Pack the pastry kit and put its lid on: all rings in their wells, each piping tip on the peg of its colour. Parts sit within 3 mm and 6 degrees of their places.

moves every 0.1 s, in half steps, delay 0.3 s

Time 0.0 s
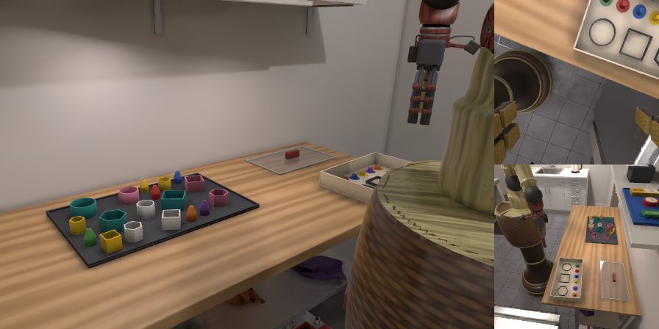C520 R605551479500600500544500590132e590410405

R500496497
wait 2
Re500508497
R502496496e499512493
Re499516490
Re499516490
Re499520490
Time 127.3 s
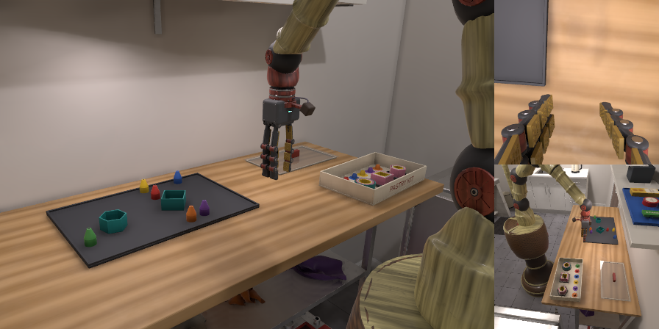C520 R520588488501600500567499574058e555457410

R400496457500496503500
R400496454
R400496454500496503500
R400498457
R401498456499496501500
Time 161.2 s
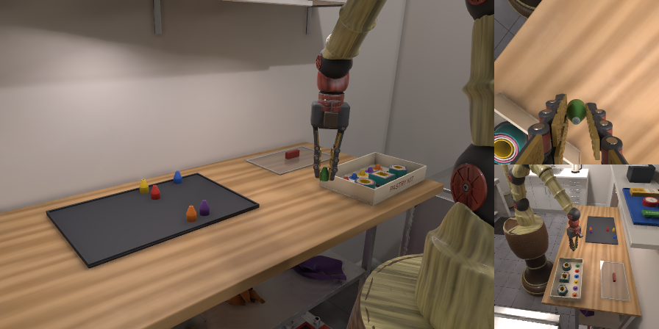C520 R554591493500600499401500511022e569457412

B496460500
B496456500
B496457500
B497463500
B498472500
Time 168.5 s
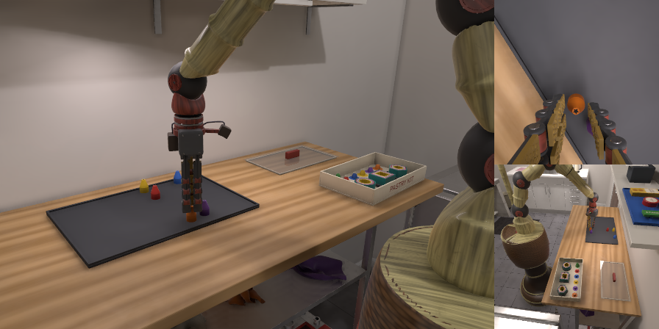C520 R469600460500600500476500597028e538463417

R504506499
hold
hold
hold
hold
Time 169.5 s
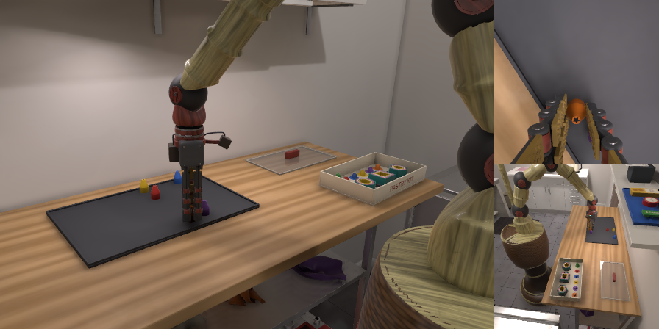C520 R469605460499600500476500597022e536466418

hold
R503498500
hold
R501494501
R501478501
R503456500
R508432503
R521420511499502499500
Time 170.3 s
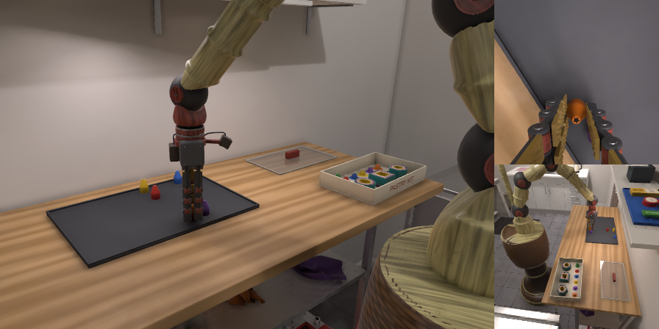C520 R470605461499600500476500597022e537466418

R544428530499504499500
R571450546499504499500
R586470557500504500500
R590482561500506500500
R591490560
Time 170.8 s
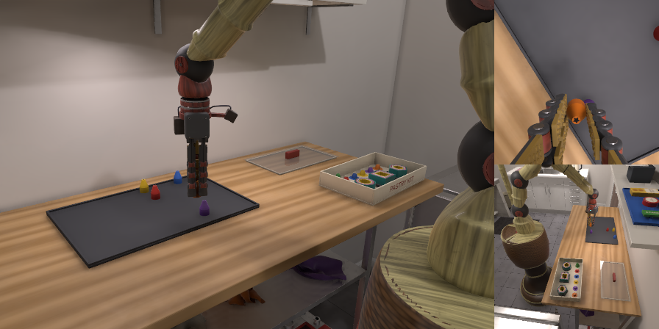C520 R473590463499600500477499597022e545458415

R591496560500504497500
R591498560501506499500
R591498560
R590498558501504499500
R590498558500506497500
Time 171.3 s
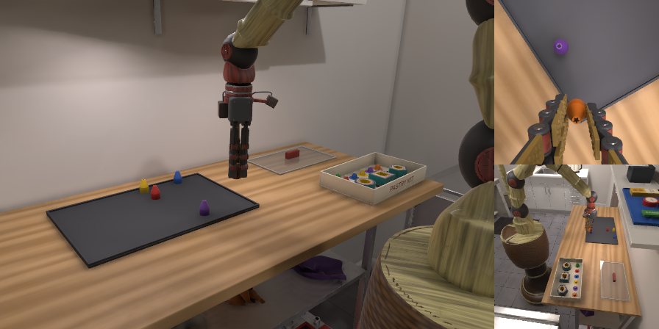C520 R496585478499600499481500598022e558453419

R590498558
R590498561501504499500
R591498560501506499500
R590496558501506499500
R590496558503504497500
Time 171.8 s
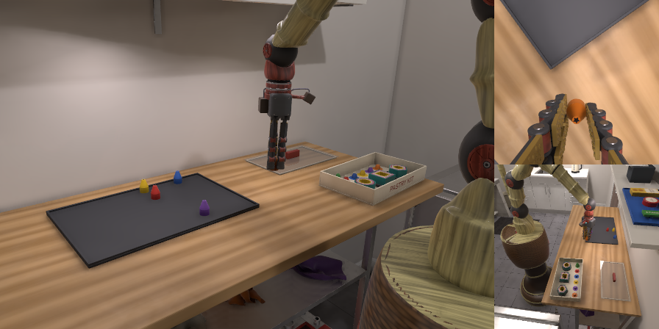C520 R523585497499600499486501599022e568453426

R590498558503504497500
R589498557501504499500
R589498559501504499500
R590498558501506499500
R590496558
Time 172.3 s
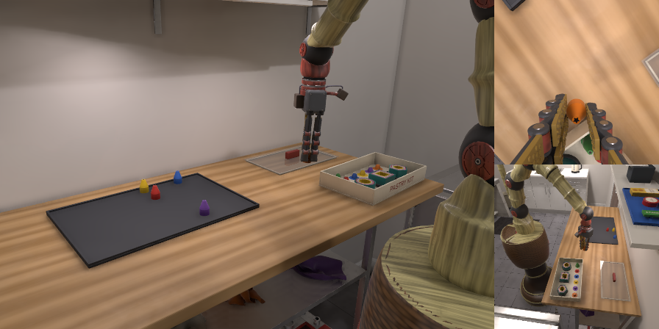C520 R547585514499600499491501600022e577454433

R590496558501504499500
R590498558501506499500
R590500558
R589502559501504499500
R589504557501506499500
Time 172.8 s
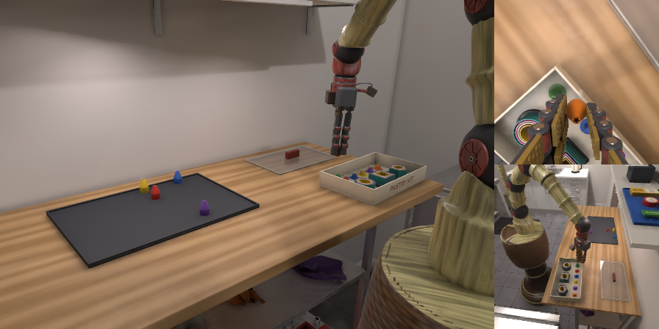C520 R572585531499600499495501600022e586459443

R587506555
R580510551503504497500
R571514546503504497500
R557516537501504499500
R544516527
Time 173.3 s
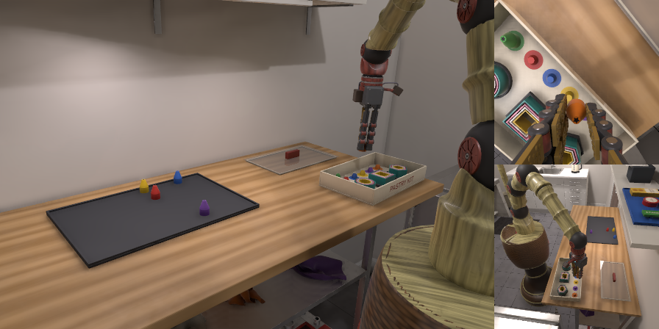C520 R596586547499600499499501600022e596467455

R531514518
R520508509
R508504500501502499500
hold
R500496497
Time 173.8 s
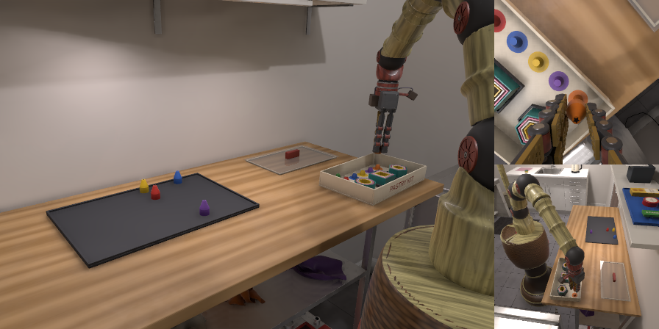C520 R610591557499600499502501600022e603475463

hold
hold
hold
R499496496
hold
hold
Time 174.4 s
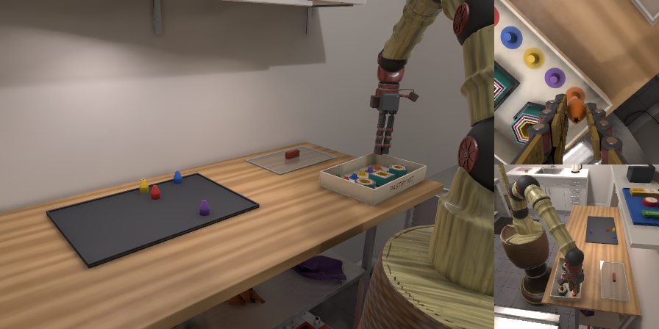C520 R611592558500600500503500600022e603476464

hold
R503510494
R503526492
R503536492
R502536496
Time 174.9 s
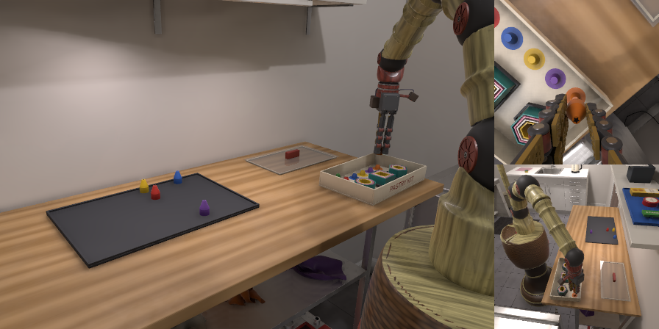C520 R611593558500600500503500600022e603476464

R500534497
R500528497
R500518497
R502508496
R502502496
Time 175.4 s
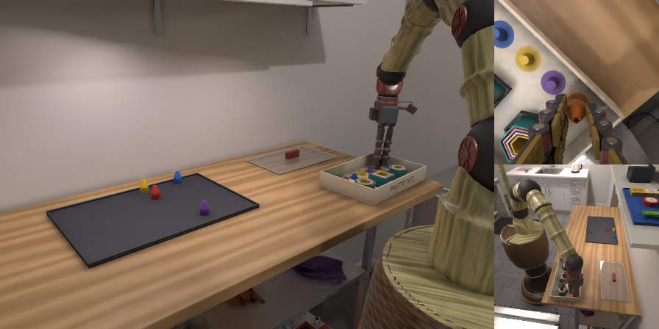C520 R611603557500600499503501600022e603480466

hold
hold
R500498497500500500510
R500498497500500500506
hold
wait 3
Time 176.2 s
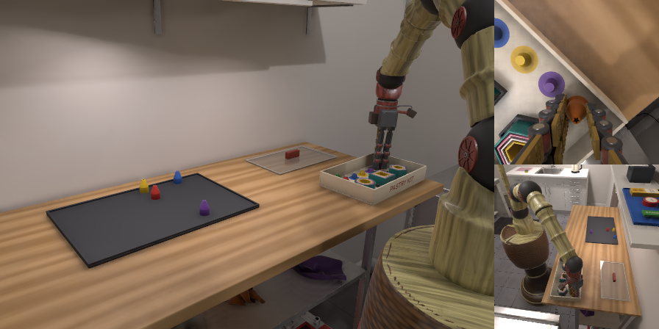C520 R611605557500600500503500600022e603481467

R503484497
R503466497
R494442497
R482426492500504500500
R457430486500508500500
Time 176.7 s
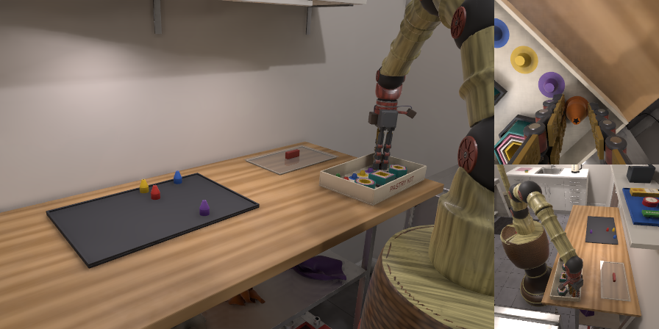C520 R611605557500600500503500600028e603481467

R423450479500510500500
R402472474500512500500
R396484474499512501500
R396492474499512501500
R396494474499514501500
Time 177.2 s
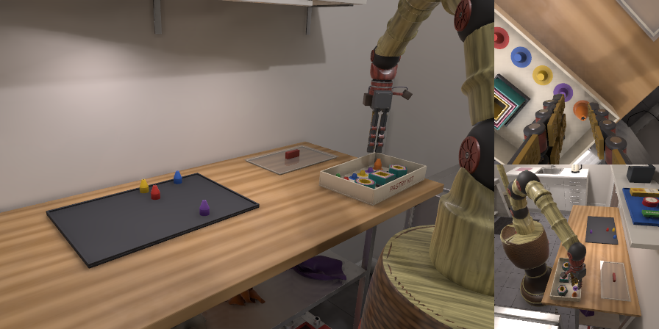C520 R602589555500600500508500600028e598472460

R395496473500514500500
R395496473501512501500
R396496471500512503500
R396496471499514501500
R395496473499514501500
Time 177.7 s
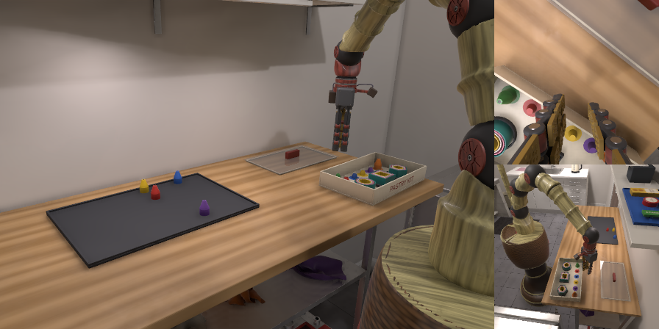C520 R573588548500600500520500598029e585468456

R395496473500512500500
R396496474501512501500
R396496474500512503500
R398496473500512503500
R395496473500514500500
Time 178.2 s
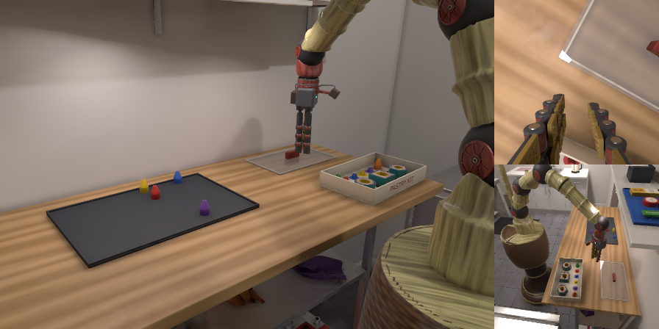C520 R543588541501600500532500595028e572468453

R395496473500514500500
R395496473500512503500
R398498473500512503500
R396496474501512501500
R395498473501512501500
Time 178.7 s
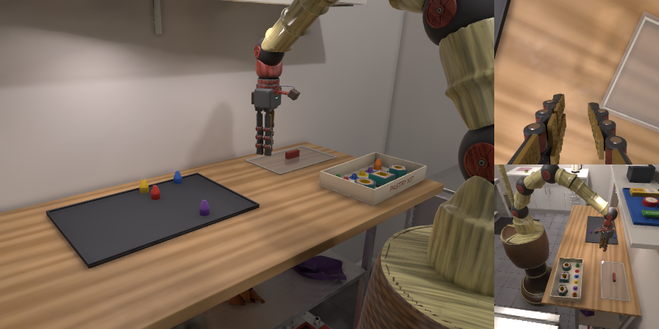C520 R514588534501600500544499590028e558471450

R395500473500514503500
R396502474500514503500
R398504473500512500500
R402508474500512500500
R409510476500512503500
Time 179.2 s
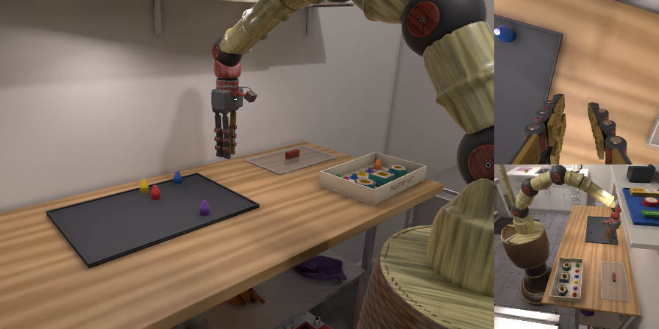C520 R485588527500600500554500584029e544477449

R424514478500510503500
R441516484501508501500
R458516487
R473512492501504501500
R488508493
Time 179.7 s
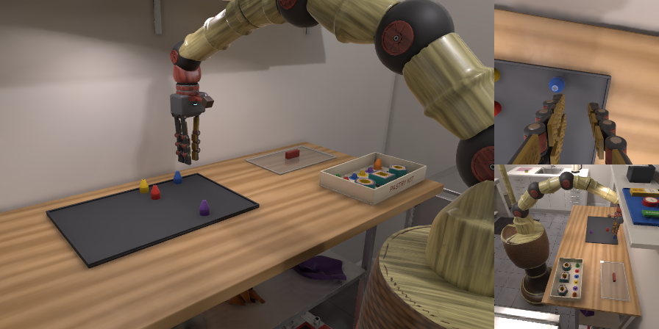C520 R459592521501600500564500577029e529489449

hold
R500496497
hold
hold
R500506494
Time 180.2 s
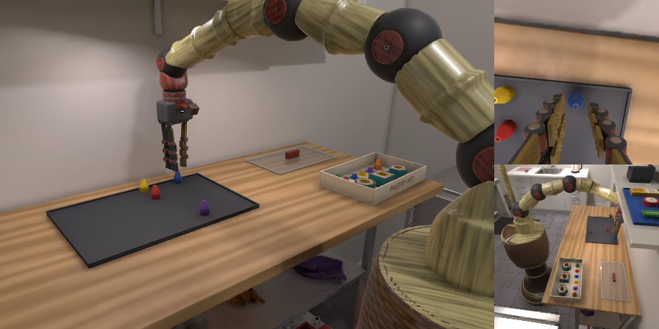C520 R452596519501600500566499575029e525494448

R500516494
R500526494
R502528496
R503528497
R503522497501500501484
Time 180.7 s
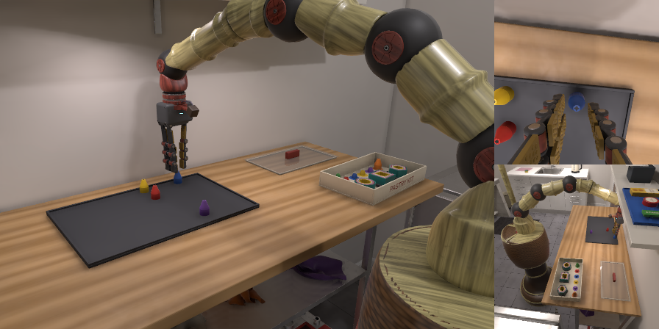C520 R452597519500600500566500575029e524495449

R503512497
R502502496
R500498497
hold
hold
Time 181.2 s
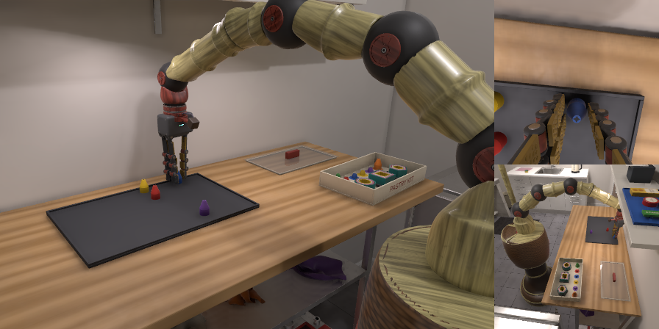C520 R452605519500600500566500575028e524498449

hold
hold
hold
R502476496
R503454497
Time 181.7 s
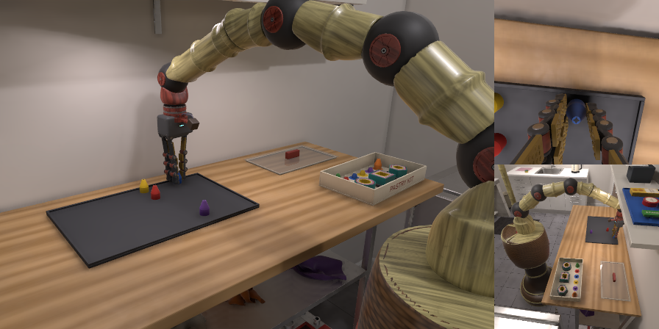C520 R452605519500600501566500575023e523498449

R510430499
R523422498
R554428502
R585448506
R604470509497500500500
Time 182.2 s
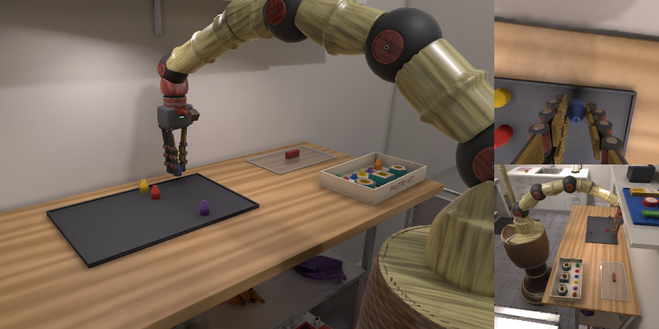C520 R452599519500600501566500575022e525493448

R607482509
R606492510
R607494509
R609496508
R607494509
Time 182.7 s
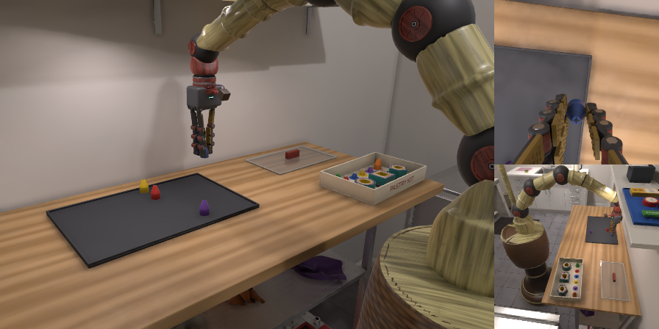C520 R472586521499600500566501575022e539477446

R607496509
R607496509
R607496509
R607496509
R606496508
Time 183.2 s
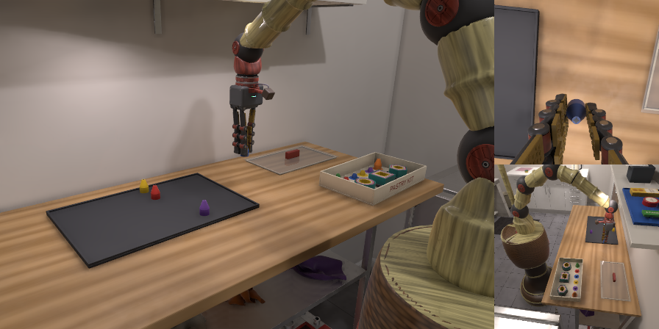C520 R504585525499600500566501575022e555468445

R606496508
R607496509
R607498509
R607500509
R607500509
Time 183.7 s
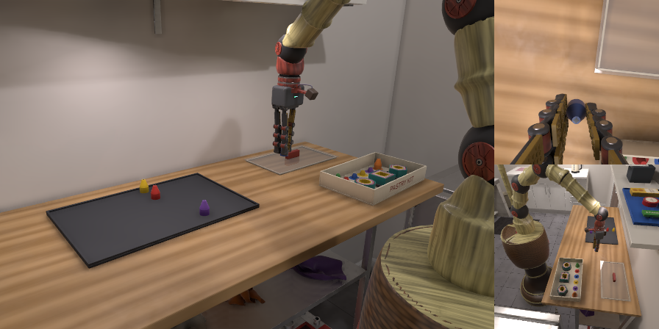C520 R533585528499600500566501575022e569462444

R607502509
R604506509
R595512507
R583514507
R568516505
